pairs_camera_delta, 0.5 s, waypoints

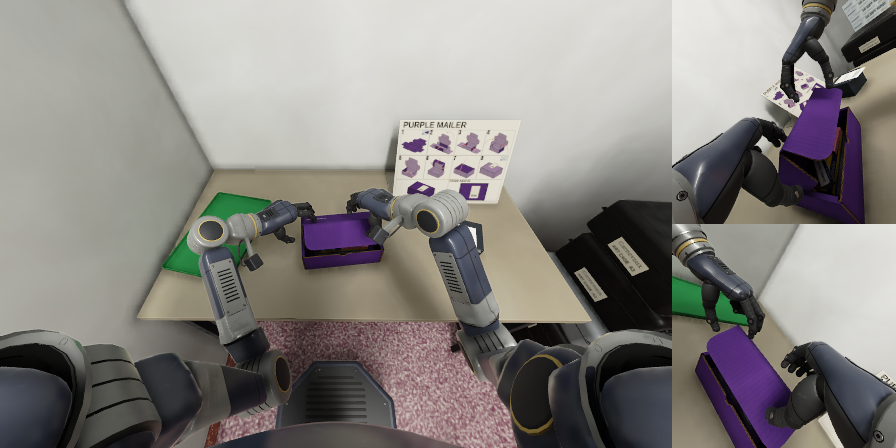R 64 -7 590, -19 45 87, -55 -78 29, 63, tips 15 8 124, 21 86 125, 4 86 125, -12 87 122, -28 88 109. L -95 12 621, 36 30 88, -67 74 2, 68, tips 15 -5 124, 24 -88 126, 6 -88 125, -10 -40 66, -21 -39 59. Base. Head 0 52. Camera 1459, 0 -61 -79

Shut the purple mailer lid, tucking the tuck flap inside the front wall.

R: position x=-44 y=+10 z=+19 rotation rx=-7.1 ry=+14.3 rz=+9.8 grip=-7 thumb thumb_x=+0 thumb_y=+4 thumb_z=+0 index index_x=+0 index_y=-2 index_z=+0 middle middle_x=+0 middle_y=-2 middle_z=+0 ring ring_x=+0 ring_y=-2 ring_z=+0 little little_x=+0 little_y=-1 little_z=+0 | L: position x=+2 y=-17 z=+13 rotation rx=-2.3 ry=-2.1 rz=+4.4 grip=+7 thumb thumb_x=+0 thumb_y=+3 thumb_z=+0 index index_x=-1 index_y=-4 index_z=-1 middle middle_x=+0 middle_y=-3 middle_z=+0 ring ring_x=+0 ring_y=+0 ring_z=+0 little little_x=+0 little_y=+0 little_z=+0 | base forward=+0 left=+0 turn_left=+0.0 | head pan=+0.1 tilt=+0.0
